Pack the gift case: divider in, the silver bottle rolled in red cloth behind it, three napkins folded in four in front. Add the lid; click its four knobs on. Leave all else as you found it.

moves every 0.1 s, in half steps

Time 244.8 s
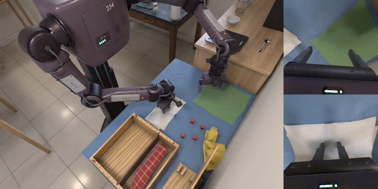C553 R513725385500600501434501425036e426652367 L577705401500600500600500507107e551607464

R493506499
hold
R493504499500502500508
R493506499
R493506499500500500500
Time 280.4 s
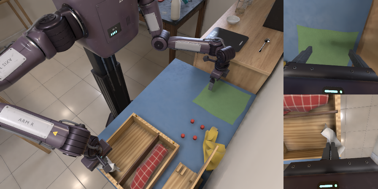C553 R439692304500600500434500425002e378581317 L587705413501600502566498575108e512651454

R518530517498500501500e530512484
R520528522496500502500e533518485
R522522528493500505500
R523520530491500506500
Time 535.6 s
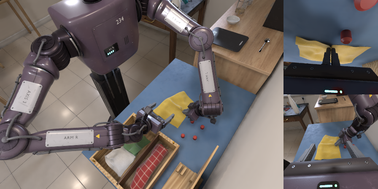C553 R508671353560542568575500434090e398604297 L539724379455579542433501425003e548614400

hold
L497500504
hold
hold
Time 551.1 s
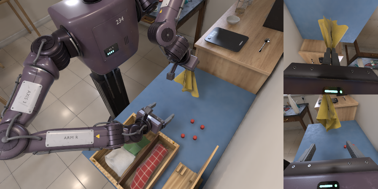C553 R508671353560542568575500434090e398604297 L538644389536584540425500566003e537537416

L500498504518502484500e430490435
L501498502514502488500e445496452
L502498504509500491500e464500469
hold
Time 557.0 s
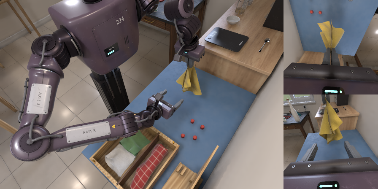C553 R521665368563534570575499434079e410609297 L541644392516598511425505566003e550540447

R496492502496500505500 L503500505489502508500e523528544
R496492502496500505500 L503500505487502509500
R498492501494500505500 L503500505488500506500e521536545
R496494502494500505500 L501498506489500506500
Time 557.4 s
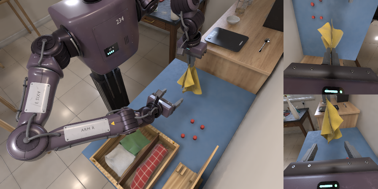C553 R520664368561539569575500434079e411607297 L542644393510599502425507566003e554547458

R496496502 L498498505493500504500
R498496501498500501500 L498498501495500503500
L497500499
hold
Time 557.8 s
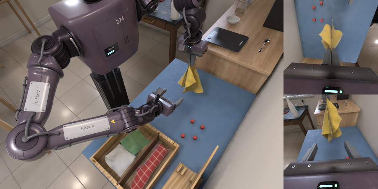C553 R520663368561541568575500434079e411606296 L542644394508600497425508566003e555550463

hold
R496498502
R496498502
hold
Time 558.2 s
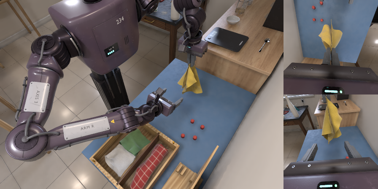C553 R520663368561541568575500434079e411606296 L542644394508600498425507566003e555550463

R497498499
L496496500
R497498499
L498498501
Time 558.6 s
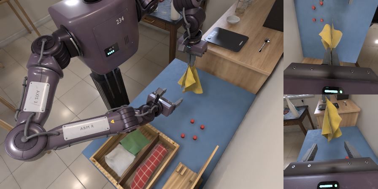C553 R520663368561541568575500434079e411606296 L541644393508600498425507566003e555550463

hold
hold
hold
hold
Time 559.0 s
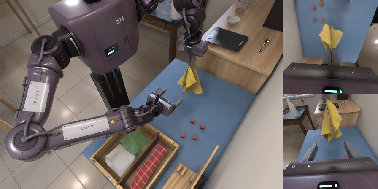C553 R520663368561541568575500434079e410606296 L542644393508600498425507566003e555550463

hold
hold
hold
hold
hold
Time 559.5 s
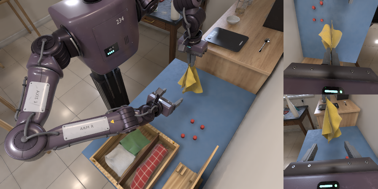C553 R520663368561541568575500434079e410606296 L542644393508600498425507566003e555550463

hold
L496500502502500499500
R499500503502500499497 L496500500505500497500
R500500504503500496500 L497498499510500493500
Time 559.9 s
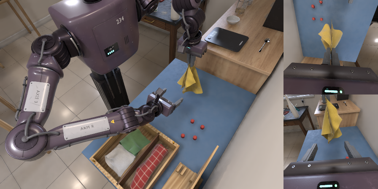C553 R520663368561541568575500434079e411606296 L542644393509600501425507566003e555549461

R501498502504500495500 L496498497512500489500
R501498502506500495497 L495500498514500488500
R502498504506500495497 L496500500517498489500
R503500505506500495500 L496498500517498489500
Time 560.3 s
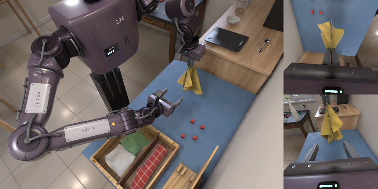C553 R521663369562535570575500434073e410608297 L541644393518598512425505566003e552543448

R505498504506500495500 L496498500517500489500
R503498505506500495500 L497498499516500487500
R502498504506500495496 L495500498516500487500e471480432
R502498504506500495500 L495498498516500487500
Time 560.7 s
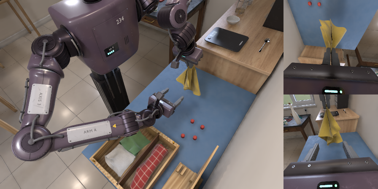C553 R522663369563529572575500434069e411610297 L541644392527593525426504567003e547539434

R502500504503500494500 L496498500517498489500e460480437
R503500505503500494500 L496498500517498489500e450476438
R503498505506500495497 L496496500516500487500e446480440
R505498504506500495500 L496498500514500488500e452490444
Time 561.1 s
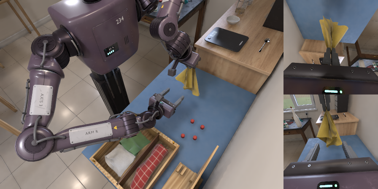C553 R523663370565523573575499434066e411613298 L540643392535586536426502567003e537534421

R505500504506500495500 L497498499517500489500e453496445
R503498505506500495500 L497498499517500489500
R502500504505500497497 L497498499515498490500e454502452
R502500504504500498500 L498498501510498493500
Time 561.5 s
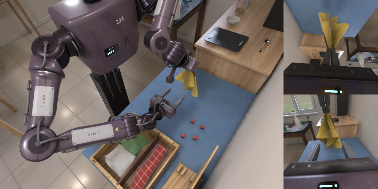C553 R524663370565518574575500434063e412615299 L539643391541578547425500566003e527534410

R502498504503500496500 L499498503506500495500
hold
R500500504
hold
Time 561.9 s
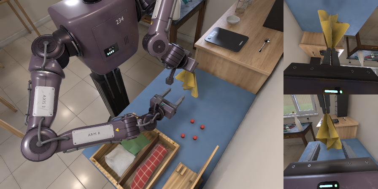C553 R524663370565516574575499434063e412616299 L539643391543577548425500566003e524534407

hold
hold
hold
hold
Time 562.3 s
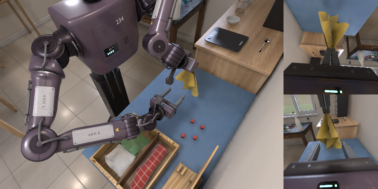C553 R524663370565516574575500434063e412616299 L539643391543577548425500566003e524534407

R500500504
hold
hold
hold
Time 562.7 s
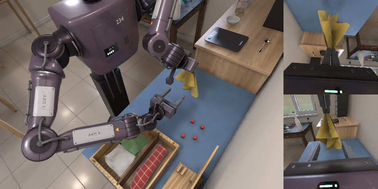C553 R524663371565517574575500434063e412616299 L539643391543577548425500566003e524534407

hold
hold
hold
hold
hold
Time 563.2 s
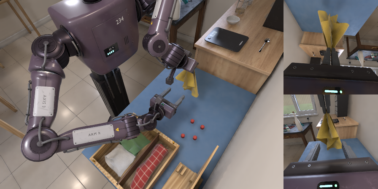C553 R524663371565517574575500434063e412616299 L539643391543577548425500566003e524534407

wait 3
R505498506500500500497
R511498512
R518498522
R526498529
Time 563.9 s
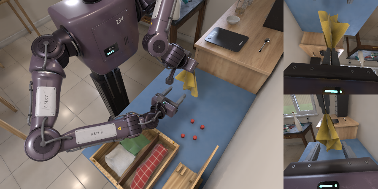C553 R526663372565516574575500434063e415617300 L539643391543577548425500566003e524534407

R531500533500500500488e539510506
R533500532502502499482e540510508
R532498531e538514512
R527498531499500498497
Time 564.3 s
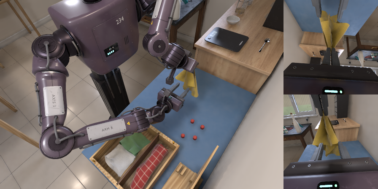C553 R534663380566515574575500434042e423620302 L539643391543577548425500566003e524534407

R519498524
R512500514500500500500
hold
R499498503
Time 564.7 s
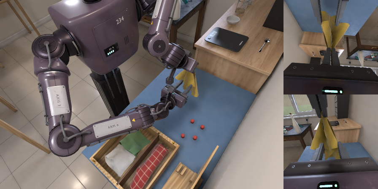C553 R537663383565515574575500434039e427622303 L539643391543577548425500566003e525534407

R498498501500500500460
hold
hold
R499500503
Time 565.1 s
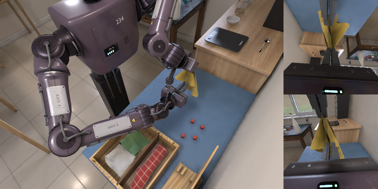C553 R537663383565515574575500434002e426622303 L539643391543577548425500566003e525534407

hold
hold
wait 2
L499500503496500502500
R498498501498500501500 L500504504492500506500
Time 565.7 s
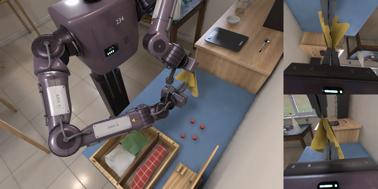C553 R537663383565515574575500434001e427622303 L539643391542577547425500566003e525534408

R496496502 L503508505484500513500
R496494502496500502500 L504510507480500517500
R496494502496500505500 L504512507477500521500
R496494500 L502512508475500522500e561510578
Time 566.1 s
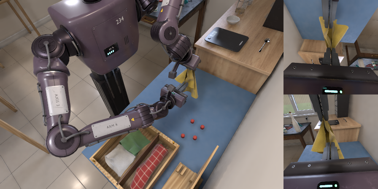C553 R537662383565518574575500434001e426620302 L540646392532588535425500566003e535533420

R495494498496500502500 L501510506475500522500e569524584
R496494500495500503500 L500510504475500522500e571538587
R496492500496500505500 L500512504475500522500e567548589
R495492498496500505500 L502514504475500522500e559556591
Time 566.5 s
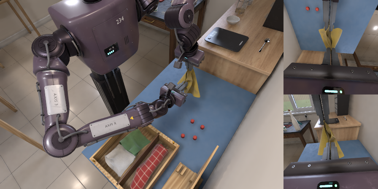C553 R536661382565522573575500434001e426618301 L541648392515597517425500566003e550541441

R495492498496500505500 L501514506475500522500e551566593
R494492501494500505500 L501514506474500520500e542574593
R494490501493500504500 L500514504474500520500e532580592
R493490499493500504500 L499514503475500522500e521586588
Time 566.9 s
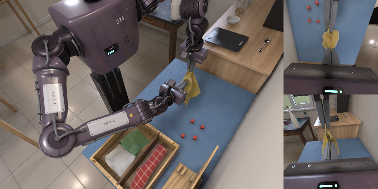C553 R535659382564528572575499433001e425614300 L542652393499600498425500566003e560557463

R495490498494500505500 L499514503477500521500e510586580
R495490498494498505500 L499512503478500518500e500582570
R495494498 L499508503484500513500e496558549
R496494500498500501500 L499504503490500507500e495534525
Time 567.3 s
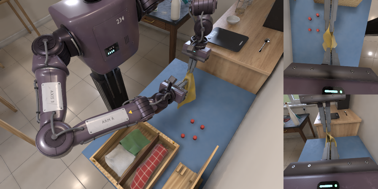C553 R535658382563533571575499434001e426611299 L542655394485597483425500566003e560574479

hold
hold
R497498499500500500500 L497498499500500500500
hold
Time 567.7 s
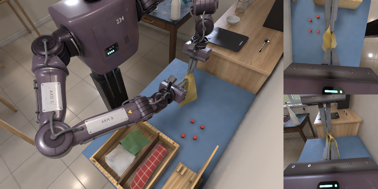C553 R534657381563533570575499434001e426611299 L542655394483597480425500566003e560576481

hold
hold
R496498500 L496498500
R495498498
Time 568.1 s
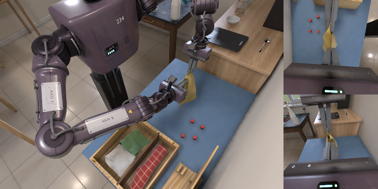C553 R534657382562534570575499434001e426611299 L542655394483597480425500566003e560576481

L496498500
hold
hold
hold
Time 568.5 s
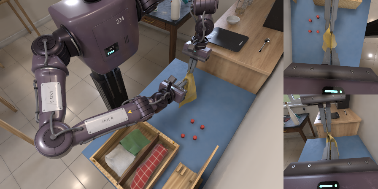C553 R534657381562534570575499434001e426611299 L542655394483597480425500566003e560576481

L496498500500500500527
hold
hold
hold
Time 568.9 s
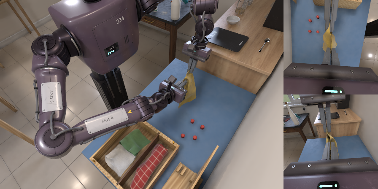C553 R534657381562534570575499434001e426611299 L542655394483597480425500566003e560576481

hold
hold
hold
hold
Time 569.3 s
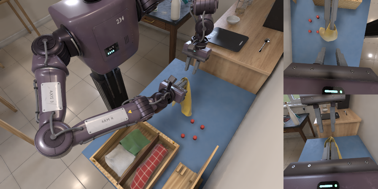C553 R534657381563534570575499434001e426611299 L542655394483597480425500566030e560576481

R495496498498500501500 L498500501498500501500
R492494497496500505500 L498502501495500503500
R490488494489500510500 L498506501490500507505
R486482491482500514500 L499510503485500515500e486550534
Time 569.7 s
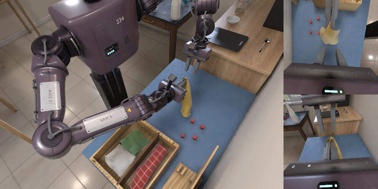C553 R533656380561539569575500434001e426608298 L542656394480595476425501566030e559579484

R481478490480500517500 L500512504480500517509
R479478486479500520500 L501514506478500518500
R478476484477500521500 L500512504476500519512
R478474484475500522500e525434500 L499512503476500519500
